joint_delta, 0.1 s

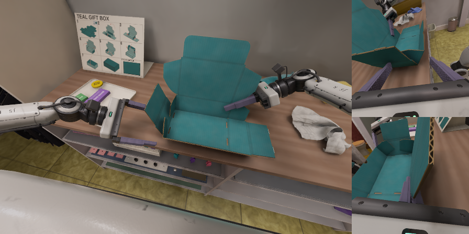R joints 79 35 -96 51 -30 77 -79, 555 -128 57, -15 83 -54, 96 -1 -30, 2. L joints 68 81 -95 121 -37 28 -96, 390 147 66, 25 -85 -46, -96 -18 -19, 120. Torso joints 359. Base. Head 11 52. Camera 144 15 462, 61 12 -78, 20 -98 0

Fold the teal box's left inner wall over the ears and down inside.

R501521502542490468492498 L540467453532477422511499 B500500500 E501499
